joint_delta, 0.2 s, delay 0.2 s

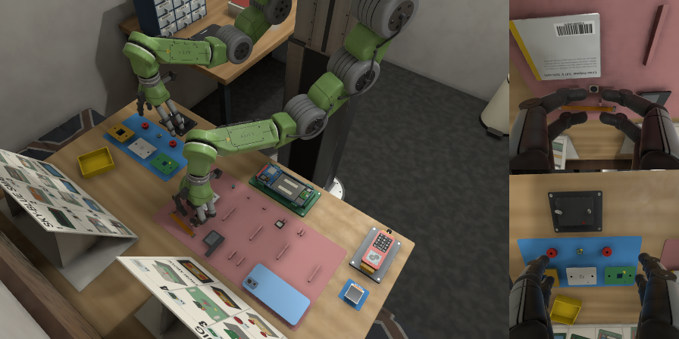R joints 14 -31 78 68 116 153 11, 425 -285 106, 0 0 -100, 0 100 0, 126, tips 18 -74 147, 18 74 147, -18 74 147, -18 -74 147. L joints -23 15 24 65 30 -109 -38, 588 0 19, 25 -2 -97, 9 100 0, 16, tips 19 16 130, 18 -16 131, -18 -17 130, -18 16 130. Torso joints 692. Base. Camera 894 444 889, -50 -37 -79, -61 79 1

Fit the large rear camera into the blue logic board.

Ri500500500m500500500 L502514479481482537482499t500500500i500500499m500500500r500500500 B500500500
